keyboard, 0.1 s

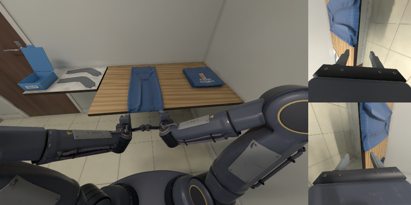R 45 506 373, -8 58 81, -7 -82 57, 65. L -149 506 352, -10 58 81, 6 81 -58, 63. Base. Head -6 45. Camera 555, 0 71 71, 100 0 0

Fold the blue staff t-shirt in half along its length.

R> f4 w5 i3 z3 L> a1 f4 w6 i3 z4
